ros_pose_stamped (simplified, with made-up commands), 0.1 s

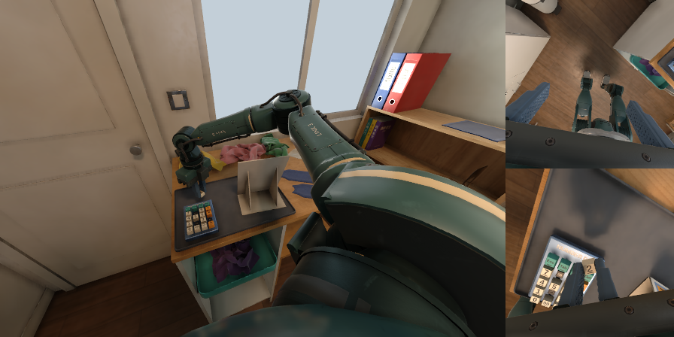R 524 -267 77, 0 -1 -100, 22 -98 1, 18. L 381 171 335, 0 0 -100, 0 -100 0, 110. Base. Head -48 36. Camera 88 -65 503, 54 -60 -59, -74 -67 0
right_pose: {position: {x: 0.5240, y: -0.2672, z: 0.0769}, orientation: {x: 0.994, y: 0.111, z: -0.003, w: 0.004}}
right_gripper: {position: 0.0176}
left_pose: {position: {x: 0.3805, y: 0.1706, z: 0.3346}, orientation: {x: -1.000, y: 0.000, z: 0.000, w: 0.000}}
left_gripper: {position: 0.1100}
base: {forward: 0.0000, left: 0.0000, turn_left: 0.000}
head: {pan: -0.837, tilt: 0.630}

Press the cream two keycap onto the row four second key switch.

right_pose: {position: {x: 0.4852, y: -0.2242, z: 0.0769}, orientation: {x: 0.996, y: -0.094, z: -0.003, w: 0.003}}
right_gripper: {position: 0.0147}
left_pose: {position: {x: 0.3802, y: 0.1702, z: 0.3350}, orientation: {x: -1.000, y: 0.000, z: 0.000, w: 0.000}}
